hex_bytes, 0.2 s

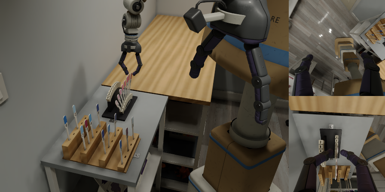R -53 621 1156, -2 98 -19, 96 -3 -26, 17, tips 0 -17 146, 0 17 146. L 131 233 379, 0 100 0, -50 0 87, 126, tips 0 75 146, 0 -74 147. Base. Camera 770, 1 54 84, 100 -2 0

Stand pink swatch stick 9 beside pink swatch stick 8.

74780073F80080F7F3DAF8008008008008008007FA8027FE800800800000800800800800800800800800800
